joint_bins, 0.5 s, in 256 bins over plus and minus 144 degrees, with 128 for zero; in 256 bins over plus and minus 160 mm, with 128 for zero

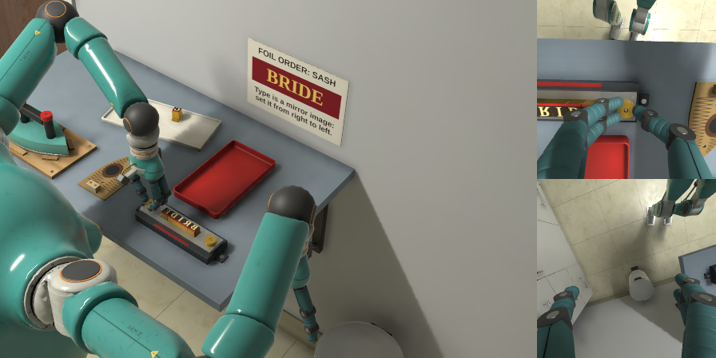R joints 100 113 -60 119 116 -100 -55, 351 -395 221, 0 0 -100, 0 100 0, 126, tips 0 -75 146, 12 74 147, -12 74 147. L joints 122 61 -99 128 -82 68 -167, 366 114 53, -1 0 -100, -25 97 0, 13, tips 0 17 145, 12 -13 147, -12 -15 146. Torso joints 432. Base. Camera -139 -946 1207, 46 57 -68, 80 -61 3

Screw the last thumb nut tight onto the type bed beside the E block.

128 128 128 128 128 128 128 255 128 128 128 128 128 128 128 128 128 109 127 151 129 122 144 125 0 128 128 128 128 127 128 128 127 128 127 128 128 128
